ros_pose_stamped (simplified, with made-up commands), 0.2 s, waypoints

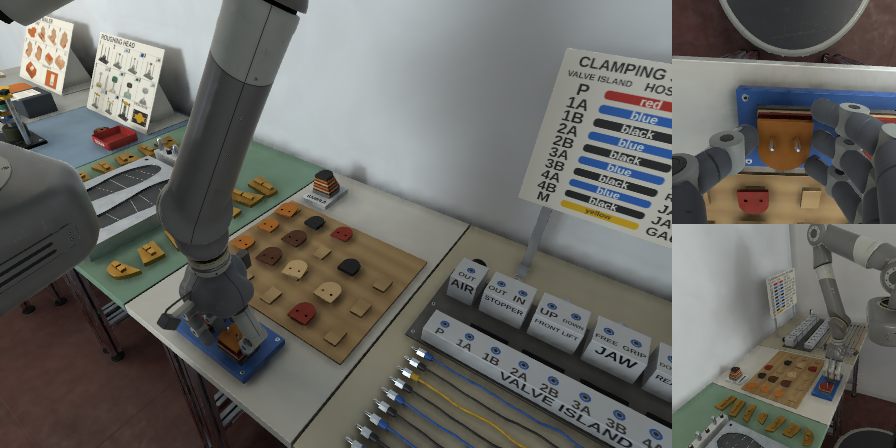R 291 -86 864, 6 0 -100, 19 98 1, 47, tips 0 -35 176, 30 32 178, 0 35 178, -30 32 178. Base. Camera -42 -445 1451, 72 35 -60, 44 -90 1
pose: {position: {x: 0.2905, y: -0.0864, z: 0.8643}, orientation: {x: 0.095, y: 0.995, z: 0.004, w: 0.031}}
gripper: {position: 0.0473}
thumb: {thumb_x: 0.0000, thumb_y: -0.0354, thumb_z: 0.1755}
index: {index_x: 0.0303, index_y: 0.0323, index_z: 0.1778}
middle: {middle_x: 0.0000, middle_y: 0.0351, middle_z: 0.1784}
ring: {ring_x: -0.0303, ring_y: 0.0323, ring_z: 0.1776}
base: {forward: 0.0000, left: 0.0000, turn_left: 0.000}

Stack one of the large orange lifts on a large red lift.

pose: {position: {x: 0.2906, y: -0.0864, z: 0.8562}, orientation: {x: 0.094, y: 0.995, z: 0.004, w: 0.032}}
gripper: {position: 0.0325}
thumb: {thumb_x: 0.0000, thumb_y: -0.0331, thumb_z: 0.1749}
index: {index_x: 0.0303, index_y: 0.0324, index_z: 0.1779}
middle: {middle_x: 0.0000, middle_y: 0.0308, middle_z: 0.1774}
ring: {ring_x: -0.0303, ring_y: 0.0322, ring_z: 0.1772}
